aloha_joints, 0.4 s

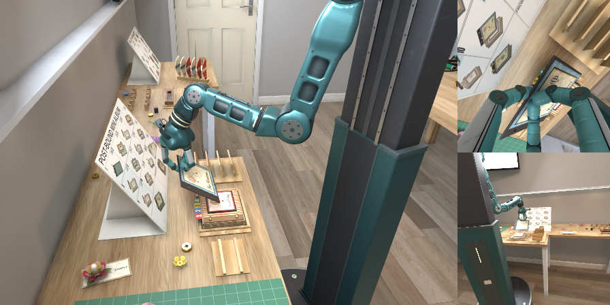R joints 42 6 100 15 -73 149, 376 -246 141, -8 -4 -100, -97 21 7, 0, tips 0 -6 150, 6 4 134, -6 4 134. Torso joints 806. Base. Camera 607 582 709, -36 -78 -52, -91 42 1
[0.733, 0.101, 1.751, 0.266, -1.275, 2.600, 0.00, 0.000, -0.006, 0.150, 0.006, 0.004, 0.134, -0.006, 0.004, 0.134, 0.806, 0.000, 0.000, 0.000]

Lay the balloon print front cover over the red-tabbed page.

[0.637, 0.201, 1.490, 0.114, -1.376, 2.695, 0.00, 0.000, 0.014, 0.136, -0.006, -0.002, 0.124, 0.004, -0.002, 0.127, 0.806, 0.000, 0.000, 0.000]
